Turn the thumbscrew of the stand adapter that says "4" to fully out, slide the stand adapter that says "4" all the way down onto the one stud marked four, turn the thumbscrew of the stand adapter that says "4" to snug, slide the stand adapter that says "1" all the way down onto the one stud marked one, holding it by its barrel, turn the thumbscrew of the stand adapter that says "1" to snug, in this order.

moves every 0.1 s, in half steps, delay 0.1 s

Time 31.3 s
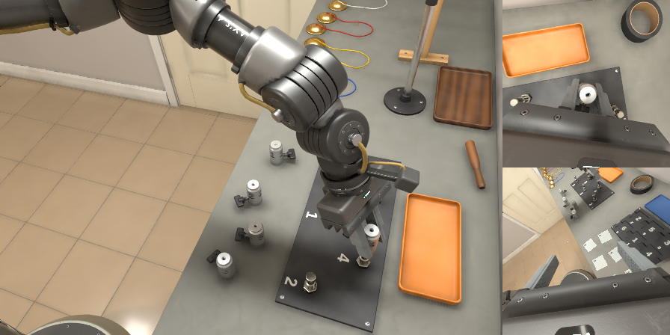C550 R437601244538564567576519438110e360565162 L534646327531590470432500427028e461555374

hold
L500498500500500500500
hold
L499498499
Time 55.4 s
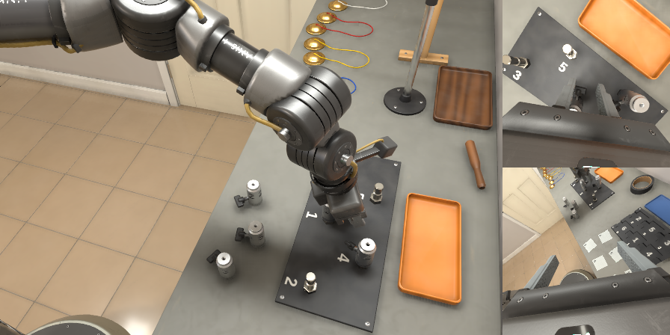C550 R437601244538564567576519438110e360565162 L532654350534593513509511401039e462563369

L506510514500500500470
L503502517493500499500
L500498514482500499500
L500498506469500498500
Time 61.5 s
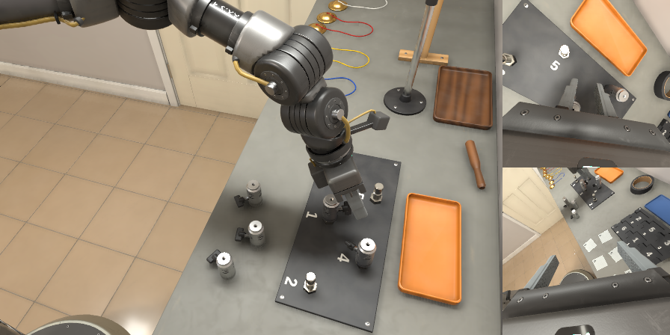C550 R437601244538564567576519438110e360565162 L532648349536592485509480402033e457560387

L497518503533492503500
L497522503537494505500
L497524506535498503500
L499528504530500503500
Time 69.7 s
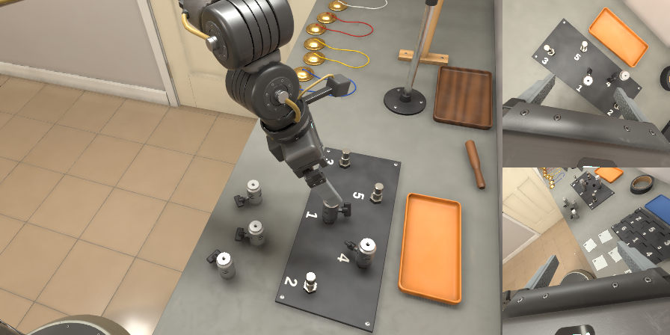C550 R437601244538564567576519438110e360565162 L518630354543590505512500401110e452551397

hold
hold
hold
hold
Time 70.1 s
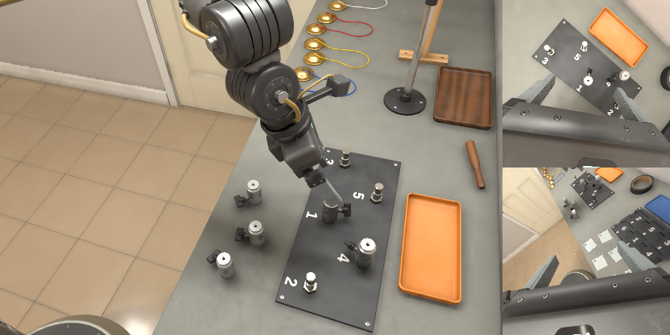C550 R437601244538564567576519438110e360565162 L518630354543590505512500401110e452551397

hold
hold
hold
hold
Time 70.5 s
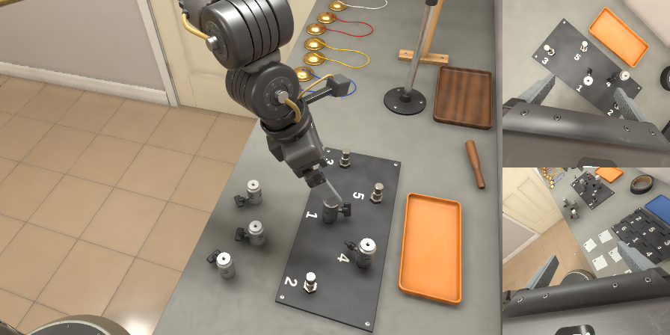C550 R437601244538564567576519438110e360565162 L518630354543590505512500401110e452551397

done
